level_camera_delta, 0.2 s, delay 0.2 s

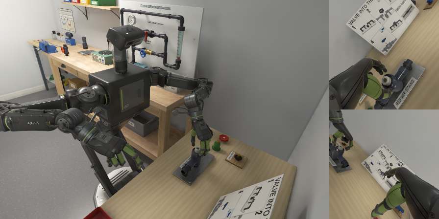R -110 490 449, 33 94 -10, 90 -35 -27, 96, tips 15 -12 123, 24 105 124, 6 106 125, -10 40 66, -21 39 59. L 187 598 660, 0 100 0, -48 0 88, 49, tips 15 -15 125, 24 -78 126, 6 -79 126, -10 -40 66, -21 -39 59. Base. Camera 713, 3 51 86, 100 -5 0

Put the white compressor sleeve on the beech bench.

R500500500t500500500i499500500m500500500r500500500l500500500 L500503500500500500501t500500500i500500500l501500500 B500500500
